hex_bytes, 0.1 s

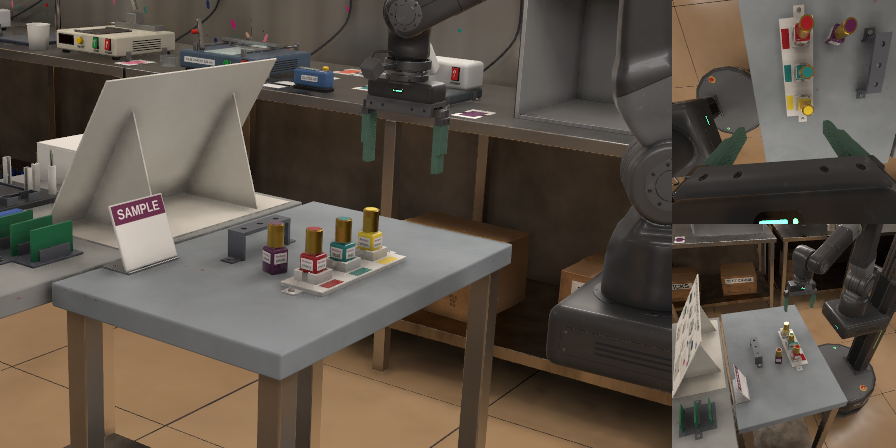R 114 358 1652, 0 100 0, -82 0 57, 110. Base. Camera 1330, 1 27 96, 100 -4 0

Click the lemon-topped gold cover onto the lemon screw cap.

done
